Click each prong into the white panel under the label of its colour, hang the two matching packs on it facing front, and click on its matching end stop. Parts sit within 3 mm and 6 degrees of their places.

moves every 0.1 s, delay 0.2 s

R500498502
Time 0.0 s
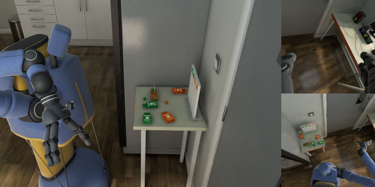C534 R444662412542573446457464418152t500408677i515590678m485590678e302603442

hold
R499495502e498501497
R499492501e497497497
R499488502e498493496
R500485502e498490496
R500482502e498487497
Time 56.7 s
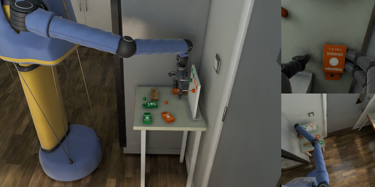C534 R573752633500600499493501600084t500445677i515551678m485551678e482641580

Rt500505500i500495500m500495500
Rt500505500i500495500m500495500
Rt500505500i500495500m500495500
Rt500505500i500495500m500495500
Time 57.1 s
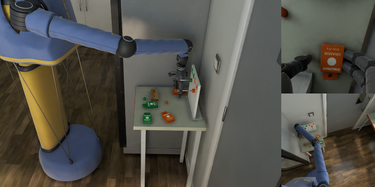C534 R573752633500600499492501600073t500451677i515546678m485546678e482641580

Rt500505500i500495500m500495500
Rt500505500i500495500m500495500
Rt500505500i500495500m500495500
Rt500505500i500495500m500495500
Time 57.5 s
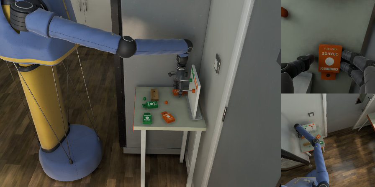C534 R573752633500600499492501600062t500457677i515541678m485540678e482641580

Rt500505500i500495500m500495500
Rt500501500i500495500m500495500
Rt500502500i500499500m500499500
Rt500506498i500497499m500497499
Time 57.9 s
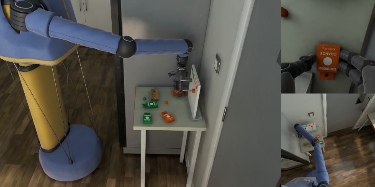C534 R573752633500600499493501600051t500461677i515535678m485535678e482641580

Rt500510498i500496499m500496499
Rt500509498i500495499m500495499
R498498501i500494499m500493499
Ri500493499
hold
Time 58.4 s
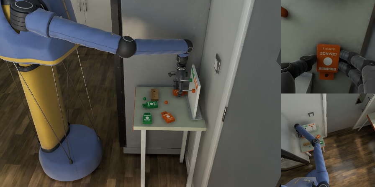C534 R573752633500600499493501600050t500463676i515535678m485535678e482641580

hold
R498484500e502485496
R495470498499500498500e504476483
R487465493499500494500e497486458
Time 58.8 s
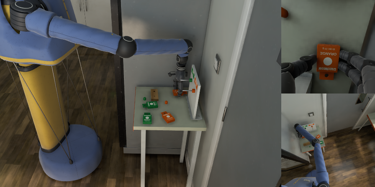C534 R572752633500600500493500600049t500463676i515535678m485535678e482641580

R480470490500500492500e489501446
R476474486501501490500
R473477484501501487500
R469479483500501486500
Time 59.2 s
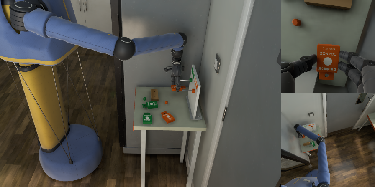C534 R567738629510600499493502600049t500463676i515535678m485535678e481635562

R466479482500501484500
R463480480500501483500
R462482476501500480500
R464483473501500477500
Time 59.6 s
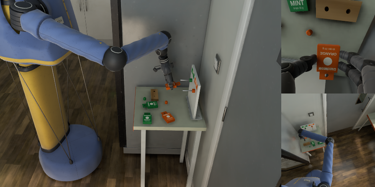C534 R555729621532595498495503600049t500463676i515535678m485535678e471636535

R471487472501501476500e454512441
R483492475501501477500e455513450
R492495478501501479500e451522453
R496498481501500483500e452524462
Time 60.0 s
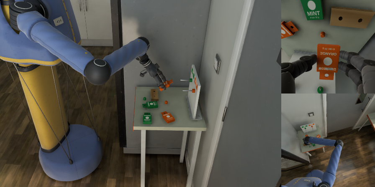C534 R542722610561579499497503600049t500463676i515535678m485534678e454639509

R500499485500500487500e461518469
R503499489500500489500e471508476
R503500490500500489500e478499481
R504500489500500489500
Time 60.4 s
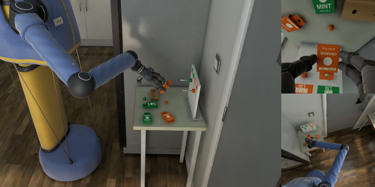C534 R541721602577563499499503600049t500463676i515535678m485534678e438647495

R505500489501500489500
R507501487501500489500
R508502487500499489500
R508502488500499488500
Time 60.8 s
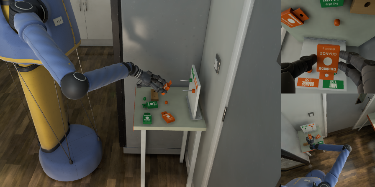C534 R543721597586552498501502600049t500463676i515535678m485534678e432644489

R508501488500500488500
R510501486500501487500e504511507
R515503483500501485500e496531508
R518506480501501482500e495538511
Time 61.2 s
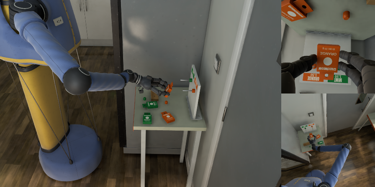C534 R546722591593538499500501600049t500463676i515535678m485534678e435638489

R521506478501500480500e496540514
R525508477500500478500e497543518
R524508479500501480500
R513504489500501488500
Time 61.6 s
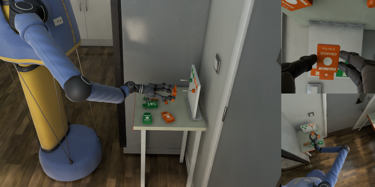C534 R555724581599514500501499600049t500463676i515535678m485534678e434651493

R503500498
hold
hold
hold
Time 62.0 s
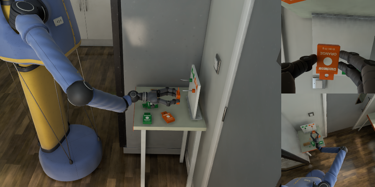C534 R560725577600500499501499600049t500463676i515535678m485534678e434661498

hold
R501500502
hold
R501499502
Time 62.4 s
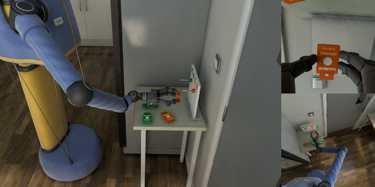C534 R560725577600500499501499600049t500463676i515535678m485534678e434661498

hold
hold
R504498502
R510498502499500501500
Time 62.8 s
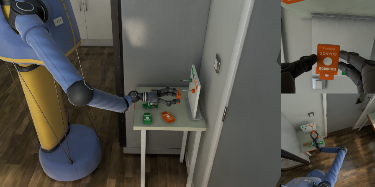C534 R560725577600500499501499600049t500463676i515535678m485534678e434661499

R514497501
R514498501
R515498501e507499506
R516498501e509497507
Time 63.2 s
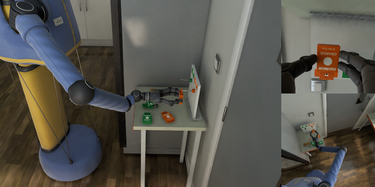C534 R565725577600501499501500600049t500463676i515535678m485534678e435661499

R518498501500501500500e509497507
R518499501
R514499501
R508499500
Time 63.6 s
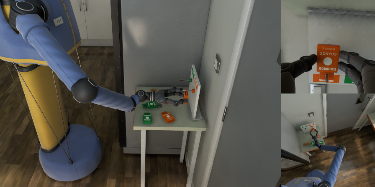C534 R573725577600500498502500600049t500463676i515535678m485534678e439660502

R503499501
hold
hold
hold
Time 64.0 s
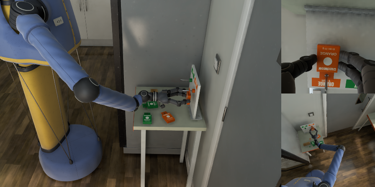C534 R576725577600500498502500600049t500463676i515535678m485534678e440660504

hold
hold
R499497501
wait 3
R499500501
